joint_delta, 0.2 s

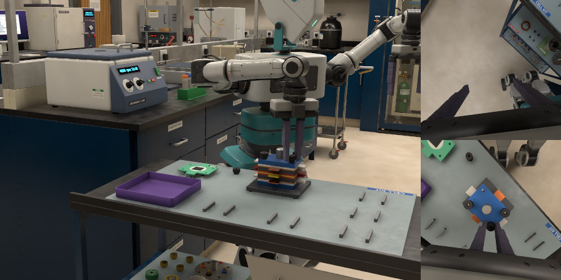R joints 103 40 -94 78 -81 96 -129, 541 -253 124, 0 0 -100, 21 98 0, 23. L joints -1 124 25 110 130 -96 31, 336 355 256, 0 0 -100, 0 -100 0, 128. Torso joints 264. Base. Camera 1742 -1033 521, -89 39 -24, 40 92 1

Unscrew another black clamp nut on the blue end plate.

R505498492495509500321510 L500501501499501499500500 B500500500
